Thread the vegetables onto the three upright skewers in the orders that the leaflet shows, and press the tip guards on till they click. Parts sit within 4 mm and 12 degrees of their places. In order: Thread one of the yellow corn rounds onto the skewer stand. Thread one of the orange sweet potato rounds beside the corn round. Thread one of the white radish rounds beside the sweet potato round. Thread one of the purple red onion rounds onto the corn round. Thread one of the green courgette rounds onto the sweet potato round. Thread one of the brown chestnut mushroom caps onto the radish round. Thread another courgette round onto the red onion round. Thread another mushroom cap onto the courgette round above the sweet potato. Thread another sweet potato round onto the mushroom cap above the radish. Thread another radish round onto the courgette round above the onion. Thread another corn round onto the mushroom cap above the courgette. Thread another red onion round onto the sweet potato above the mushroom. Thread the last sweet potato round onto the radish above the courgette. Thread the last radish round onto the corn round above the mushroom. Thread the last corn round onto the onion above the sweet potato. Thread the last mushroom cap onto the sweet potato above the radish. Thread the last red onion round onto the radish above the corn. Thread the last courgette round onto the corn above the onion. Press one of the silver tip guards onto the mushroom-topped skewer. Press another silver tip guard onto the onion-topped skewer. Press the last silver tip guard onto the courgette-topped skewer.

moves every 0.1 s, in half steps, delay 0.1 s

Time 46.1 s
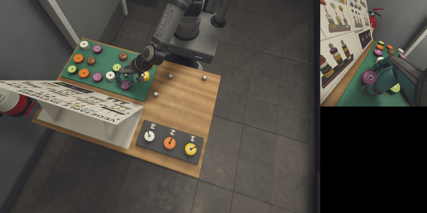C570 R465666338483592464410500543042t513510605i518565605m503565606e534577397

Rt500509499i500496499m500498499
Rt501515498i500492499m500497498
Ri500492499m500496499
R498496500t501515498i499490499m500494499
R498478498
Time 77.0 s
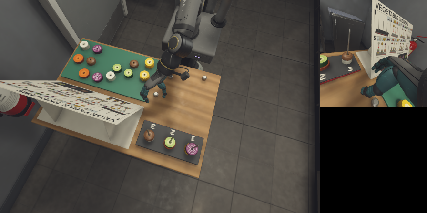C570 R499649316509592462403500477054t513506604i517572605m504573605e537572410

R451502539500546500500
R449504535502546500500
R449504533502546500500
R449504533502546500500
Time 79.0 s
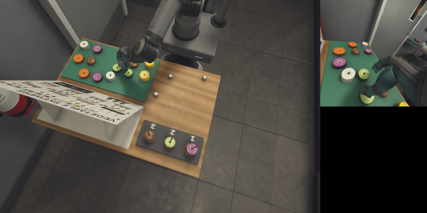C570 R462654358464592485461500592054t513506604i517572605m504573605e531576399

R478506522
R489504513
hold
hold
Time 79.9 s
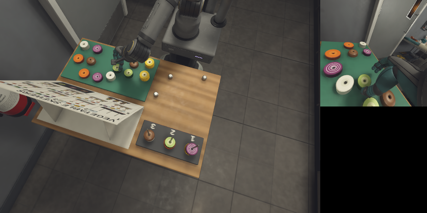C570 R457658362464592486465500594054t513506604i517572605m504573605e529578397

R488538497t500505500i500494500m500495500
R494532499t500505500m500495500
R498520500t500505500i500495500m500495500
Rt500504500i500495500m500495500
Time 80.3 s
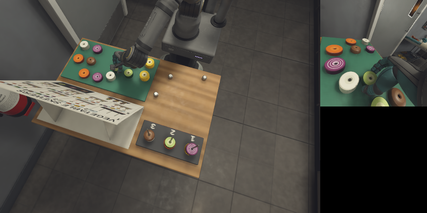C570 R454664361464592487465500594046t513510604i517567605m504569605e527581393

Rt500504500i500495500m500495500
Rt500504500i500496500m500495500
Rt500499500i500501500m500495500
Rt500503500i500499500m500499500
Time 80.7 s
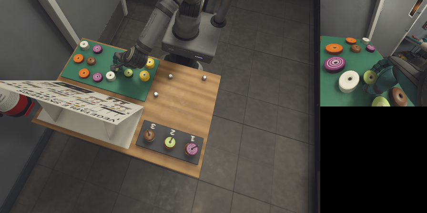C570 R454666361464592486465500594038t513512605i517563605m504563606e527581392

Rt500509499i500495499m500499499
Rt501515498i500492499m500497499
Ri500492499
Rt501514497i500490498m500494498
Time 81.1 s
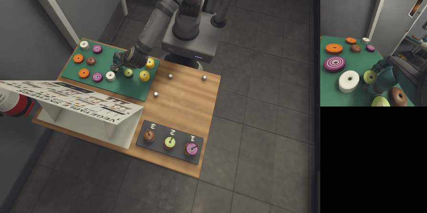C570 R454666361464592486465500594036t513514604i518563605m504563605e527581392

Rm500493498
hold
Rt501514498m500494499
hold
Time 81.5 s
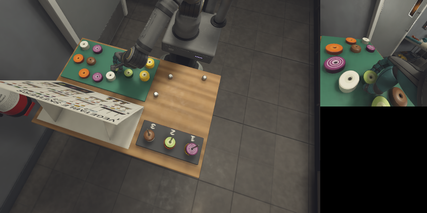C570 R454666361464592486465500594035t513514604i518562605m504562605e527581392

hold
R498478500
R500454498500498500500
R513430487500488500500
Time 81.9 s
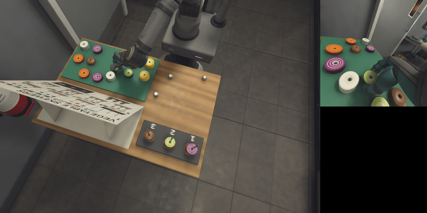C570 R454664361464592486465500594035t513514604i518562605m504562605e527581392

R529424471500476500500
R546428455500464500500
R555438446500458500500
R561448442500456500500
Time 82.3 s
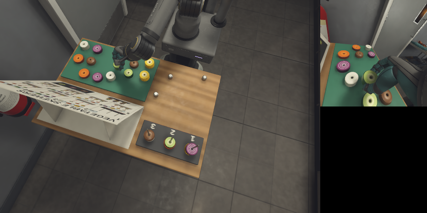C570 R460651355466592481451500587035t513514604i518562605m504562605e531576400

R564452438500456500500
R566458437500456500500
R568460435500454500500
R568464435500454500500
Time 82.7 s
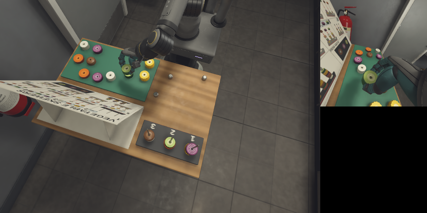C570 R472642344473592472429500570035t513514604i518562605m504562605e535573406

R566464433500456500500
R568466433500456500500
R566466433500456500500
R568468431500454500500
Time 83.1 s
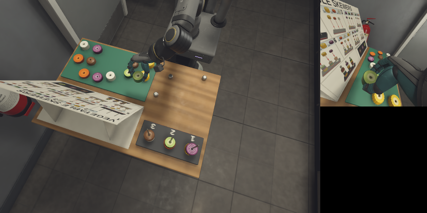C570 R485636331481592466412500547035t513514604i518562605m504562605e537572410

R566470429500454498500
R565470427500456498500
R563472428498456498500
R563474426498456500500
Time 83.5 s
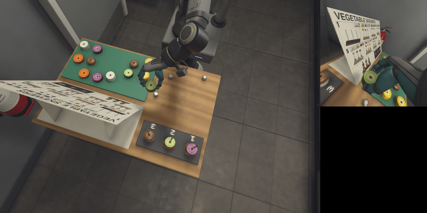C570 R497630318492592462402500521035t513514604i518562605m504562605e538572409

R563476426498454500500
R563478424500454500500
R561480422500454500500
R561482420500456500500
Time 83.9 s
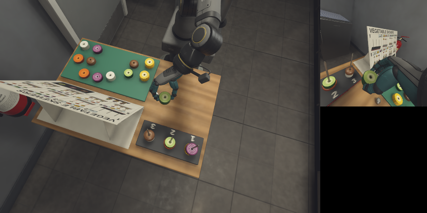C570 R509626305503592462400500493035t513514604i518562605m504562605e539573406

R558484418498456500500
R556488416498456498500
R554490414498454498500
R552492413500454498500
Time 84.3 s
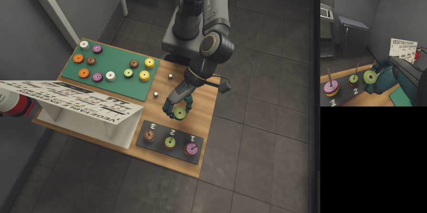C570 R520624290513592464406500466035t513514604i518562605m504562605e539576398

R550496413498456500500
R546498417498462500500
R541500424498470500500
R530502441500482498500
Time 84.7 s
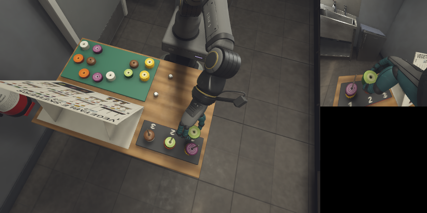C570 R530623274522592468418500443035t513514604i518562605m504562605e538583387

R520502458
R510502479
R503500492498500500500
hold
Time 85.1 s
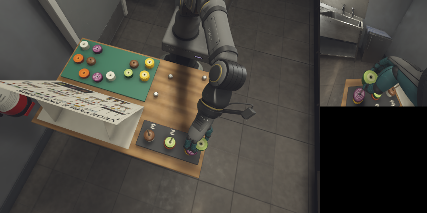C570 R533624267524592470421501438035t513514604i518562605m504562605e538592378

hold
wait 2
R496498502
hold
hold
